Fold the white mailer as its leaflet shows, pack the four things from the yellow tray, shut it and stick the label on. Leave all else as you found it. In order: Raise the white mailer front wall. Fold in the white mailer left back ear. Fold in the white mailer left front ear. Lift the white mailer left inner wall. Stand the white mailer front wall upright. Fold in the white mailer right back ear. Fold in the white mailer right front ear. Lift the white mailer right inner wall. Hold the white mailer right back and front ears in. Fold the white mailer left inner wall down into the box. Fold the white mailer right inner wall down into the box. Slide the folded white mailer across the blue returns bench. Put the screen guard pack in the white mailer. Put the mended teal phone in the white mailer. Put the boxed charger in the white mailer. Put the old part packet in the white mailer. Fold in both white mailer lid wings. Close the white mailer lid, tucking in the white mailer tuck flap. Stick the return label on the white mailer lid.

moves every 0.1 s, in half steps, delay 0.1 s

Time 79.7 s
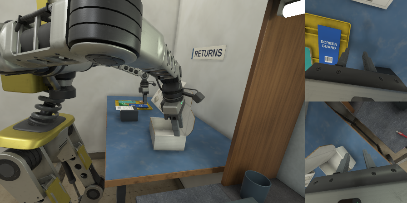C515 R529557377529594518467527410040e484489303 L488579545506600502524500403040e418503525

L452498592499498512500
L458502577
L471508554
L482514534
L493510517
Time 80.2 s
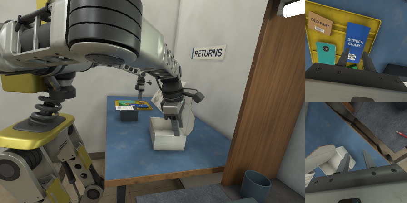C515 R529557377529594518467527410040e484489303 L478580563501600501524500403040e420503525

hold
hold
L500502500500500500540
L499512498499500502540
L497526495499500502540
L497536495502500501520
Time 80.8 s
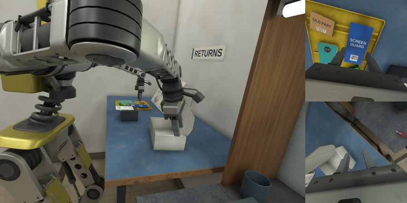C515 R529557377529594518467527410040e484489303 L478582563500600501524501403080e421503525

L497540497
L501536498
L501532498
L501526498
L500520500
